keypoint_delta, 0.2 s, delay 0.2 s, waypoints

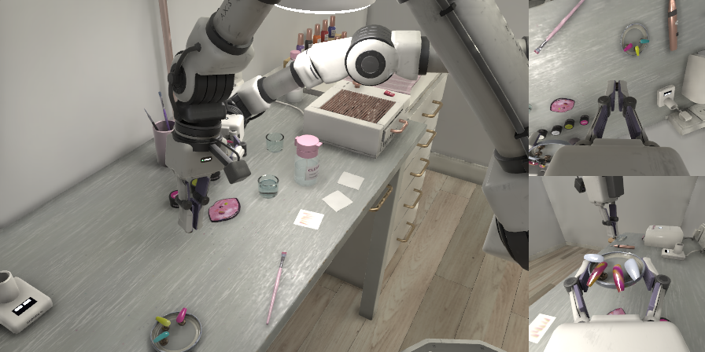R -99 467 740, -15 0 -99, -99 0 15, 75. L -113 460 557, -14 98 -16, -76 -21 -62, 4. Camera 610, 0 56 83, 100 0 0

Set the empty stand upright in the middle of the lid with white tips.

R500500499490500502509500500 L498442582515507537515500521
